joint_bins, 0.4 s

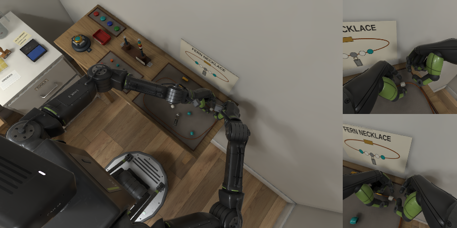R joints 52 38 -47 88 59 -62 45, 595 -153 943, -6 48 -88, 100 0 -6, 6, tips 17 32 106, 18 62 108, 6 44 74, -10 40 66, -21 39 60. L joints 72 13 -87 77 40 -40 92, 592 -119 927, 2 -60 -80, -100 3 -5, 15, tips 15 -26 125, 15 -68 125, 7 -44 71, -10 -40 66, -22 -40 58. Torso joints 443. Base. Camera 244 -186 1795, 23 20 -95, 65 -76 -1

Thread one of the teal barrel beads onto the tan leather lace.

128 128 128 128 128 128 128 18 128 128 128 128 128 128 128 128 128 128 128 128 128 128 128 137 147 127 201 107 44 182 40 128 128 128 128 128 128 128 128 130 128 128 128 128 128 128 127 128 128 128
